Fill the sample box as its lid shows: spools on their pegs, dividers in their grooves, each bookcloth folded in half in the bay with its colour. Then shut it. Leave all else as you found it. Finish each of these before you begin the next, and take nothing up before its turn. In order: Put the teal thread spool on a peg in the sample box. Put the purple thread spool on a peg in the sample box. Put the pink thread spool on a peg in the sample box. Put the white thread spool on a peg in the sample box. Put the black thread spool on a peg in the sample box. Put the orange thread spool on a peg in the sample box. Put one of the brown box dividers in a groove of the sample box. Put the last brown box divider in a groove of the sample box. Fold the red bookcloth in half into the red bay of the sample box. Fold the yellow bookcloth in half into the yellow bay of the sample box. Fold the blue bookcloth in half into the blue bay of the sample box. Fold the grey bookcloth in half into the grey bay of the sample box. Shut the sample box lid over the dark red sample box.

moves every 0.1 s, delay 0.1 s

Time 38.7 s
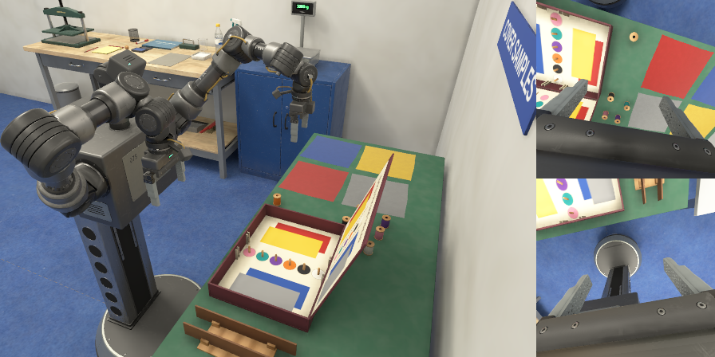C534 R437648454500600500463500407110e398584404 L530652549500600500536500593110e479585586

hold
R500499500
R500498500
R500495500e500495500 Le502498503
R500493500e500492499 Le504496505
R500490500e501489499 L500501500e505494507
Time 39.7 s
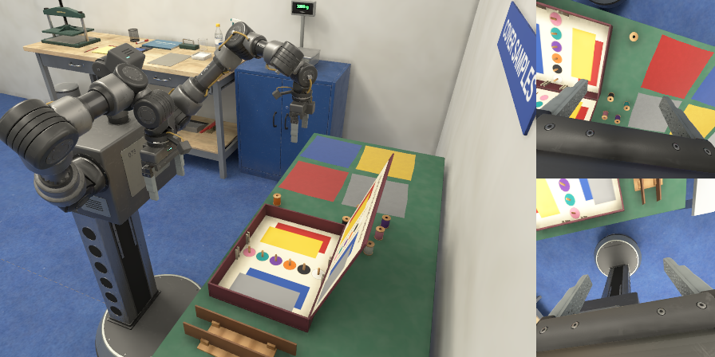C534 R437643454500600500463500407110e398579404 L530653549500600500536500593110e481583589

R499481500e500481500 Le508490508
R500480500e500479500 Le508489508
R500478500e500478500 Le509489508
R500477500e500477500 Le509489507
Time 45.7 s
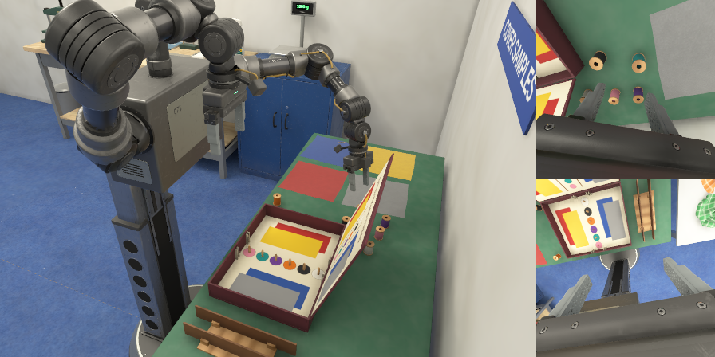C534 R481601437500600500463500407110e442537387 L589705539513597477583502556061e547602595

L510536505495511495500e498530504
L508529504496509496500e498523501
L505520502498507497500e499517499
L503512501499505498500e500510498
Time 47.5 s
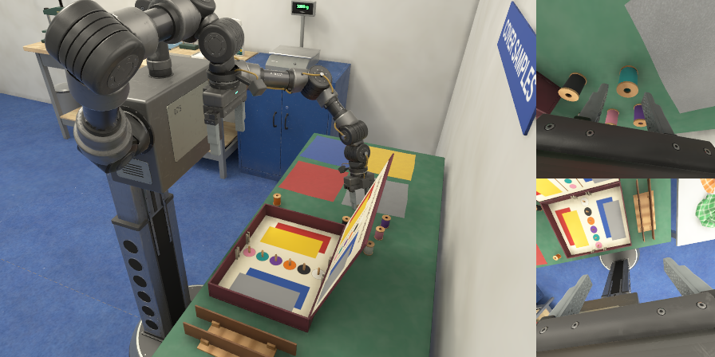C534 R481601437500600500463500407110e442537387 L593728540514594469592500540051e546621593

L500516500500499500492
L499513500500500500493
L499509500
L500505500
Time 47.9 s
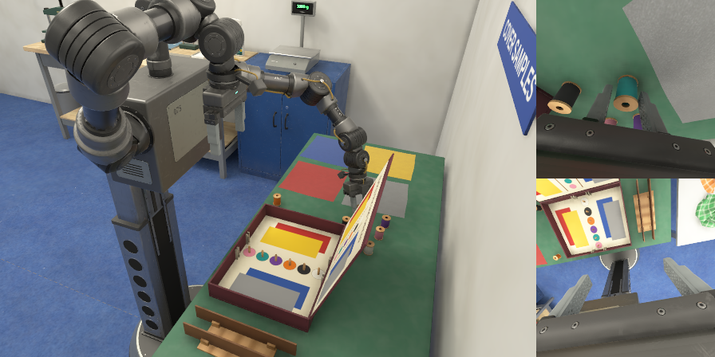C534 R481601437500600500463500407110e442537387 L594734540514594469591500541040e546626590

hold
hold
L500499500500500500492
hold
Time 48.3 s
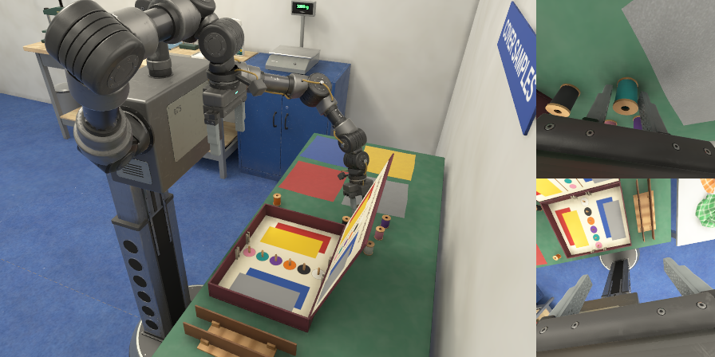C534 R481601437500600500463500407110e442537387 L594735540514594469591500541034e546627590

L500500500500500500492
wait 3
L500500500500500500492
hold
hold
L500497500
L500493500
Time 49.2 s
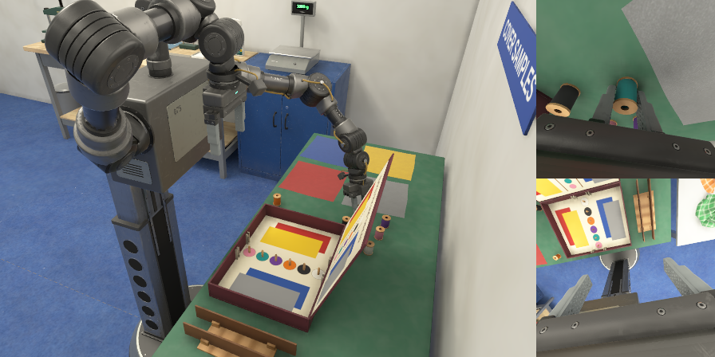C534 R481601437500600500463500407110e442537387 L594735540514594469591500541031e546627590

L500486500
L499480500
L499473500e502479508
L499469499e501477509
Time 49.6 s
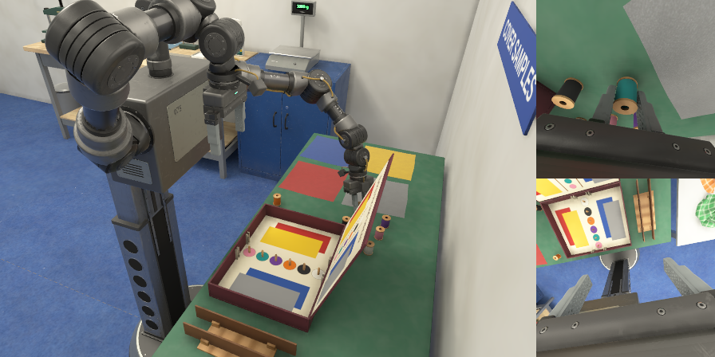C534 R481601437500600500463500407110e442537387 L594730540514594469591500541031e546624592

L497469498500502501500e500476508
L492472495500504501500
L486478492500508500500
L481483488500510500500
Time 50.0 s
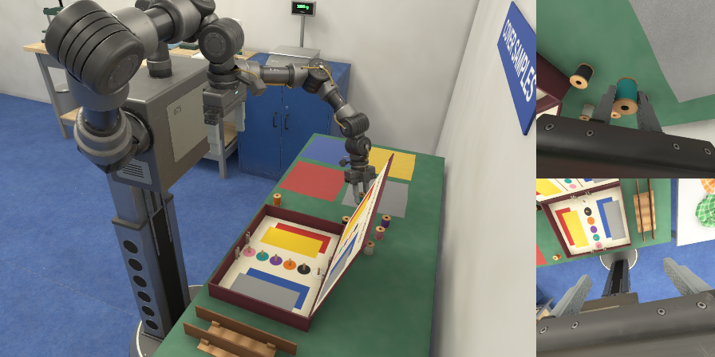C534 R481601437500600500463500407110e442537387 L592718539513594468592500538031e546615595

L475490484500514500500
L470495481500516500500
L467498480500517500500
L467499480500518501500
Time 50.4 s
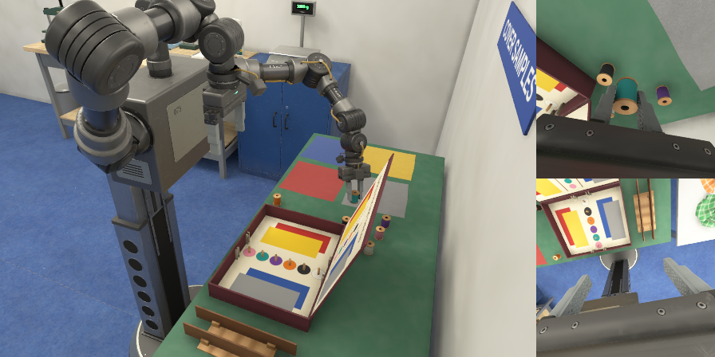C534 R481601437500600500463500407110e442537387 L583713533508594467598500521031e546611596

L466499480500518501500e502502494
L466499480500518500500
L466499480500518500500
L467499480500518500500
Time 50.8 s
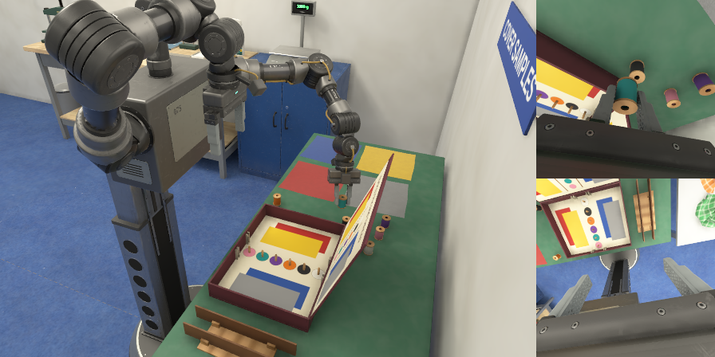C534 R481601437500600500463500407110e442537387 L569713525499594466600500497031e547611594

L467499480500518501500
L467499480500518500500
L466500480500518500500
L467500481500517500500
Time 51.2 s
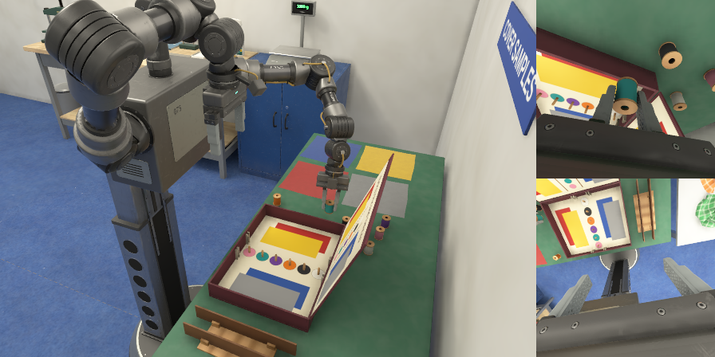C534 R481601437500600500463500407110e442537387 L556713517490594467596500472031e549611588

L467501481500518501500e504499479
L468501481500518501500e504498476
L467501481500518500500e504499474
L467501481500517500500e503500474
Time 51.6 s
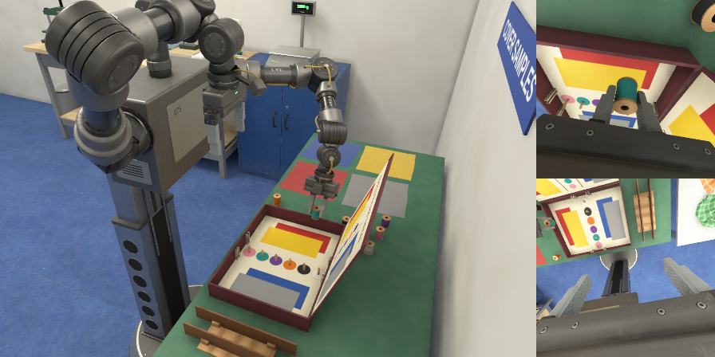C534 R481601437500600500463500407110e442537387 L543713509482594471586500449031e551611580

L467502482500517500500e503502471
L468501481500518500500e502502469
L467501481499518500500e501501468
L467500481499518501500e500502466
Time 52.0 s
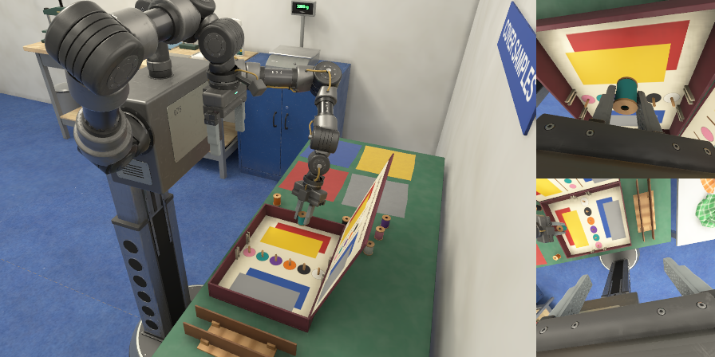C534 R481601437500600500463500407110e442537387 L530714502476594476571500430031e552611568

L467501482500517501500
L468501482500517500500
L468501482500518500500
L468501482500518500500
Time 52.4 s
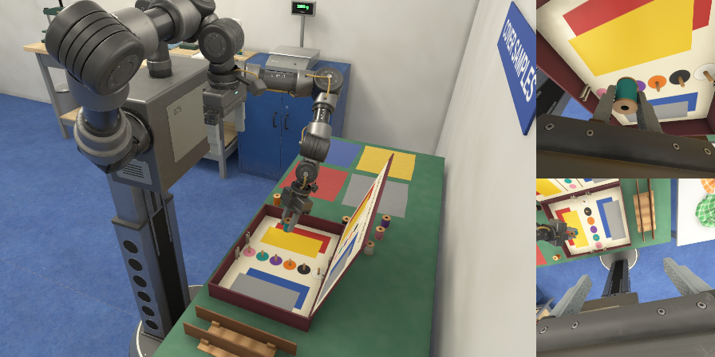C534 R481601437500600500463500407110e442537387 L517714494470594482552500415031e551612555

L468501482500518500500
L470502482500517500500
L473504485500515500500
L477507487500512500500e490504470
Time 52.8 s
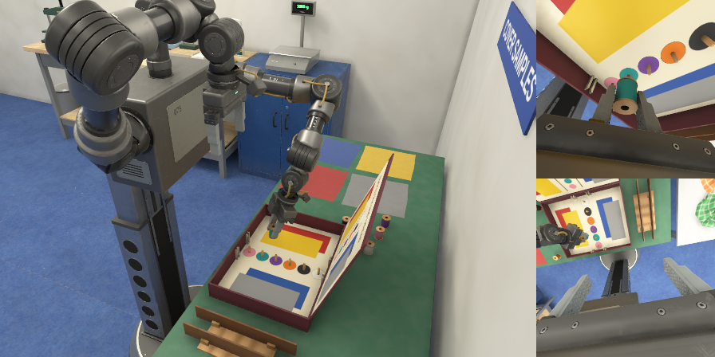C534 R481601437500600500463500407110e442537387 L505715487467594490529500404031e549613540

L484510491500508500500
L490512494500505500500
L495513498499503500500
L499512500
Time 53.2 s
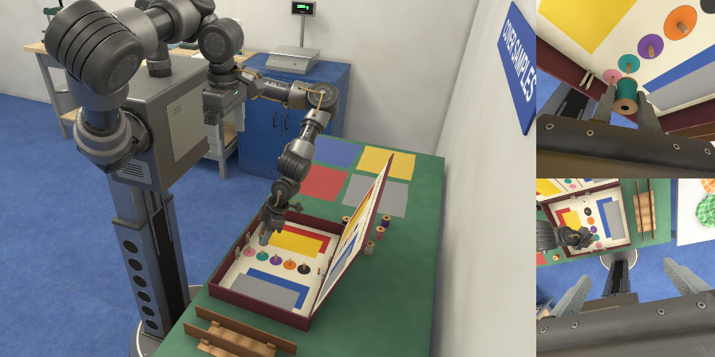C534 R481601437500600500463500407110e442537387 L497718483466594495517501401031e545616530

L500509500
L500505500
hold
hold
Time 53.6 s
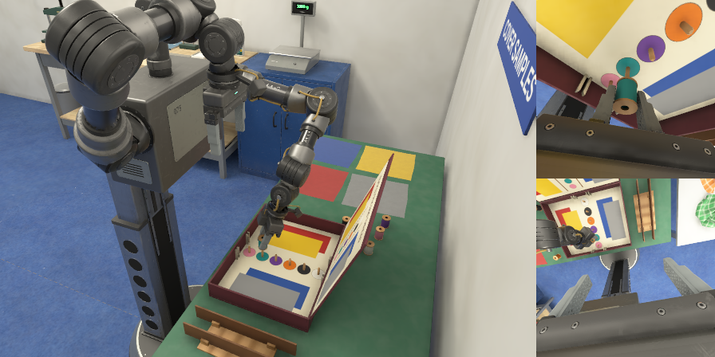C534 R481601437500600500463500407110e442537387 L497722482466594494516500401031e545619530

hold
hold
hold
L500502500
L500503501
